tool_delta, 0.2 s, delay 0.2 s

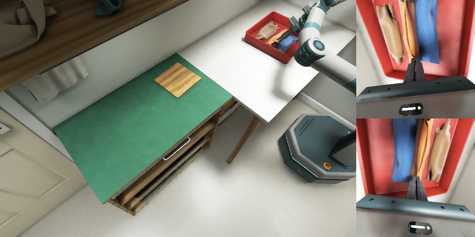R 795 828 1241, -30 90 31, -63 -43 65, 3. L 669 828 1118, -30 90 30, 63 43 -65, 3. Base. Camera 903, 0 85 52, 100 0 0

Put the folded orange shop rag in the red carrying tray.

R500473506495500500502 L500527507505500500497 B500500500
